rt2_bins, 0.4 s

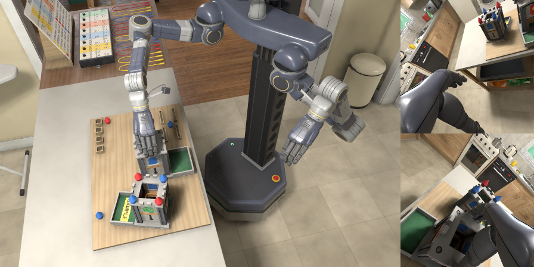R 579 -12 199, 2 -1 -100, 48 88 0, 96, tips 15 -21 119, 21 110 122, 4 108 125, -12 108 121, -28 102 104. L 275 411 279, 0 0 -100, -100 0 0, 96, tips 15 12 123, 21 -106 124, 4 -106 125, -13 -107 122, -28 -104 102. Base. Camera 970 745 1219, -41 -49 -77, -74 67 -3

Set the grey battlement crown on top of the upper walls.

0 128 128 118 129 130 128 0 128 128 128 128 129 128 128 128 128 128 128 128 128 128 128 128 128 128 128 128 128 0 128 128 128 128 128 128 128 128 128 128 128 128 128 128 128 128 128 128
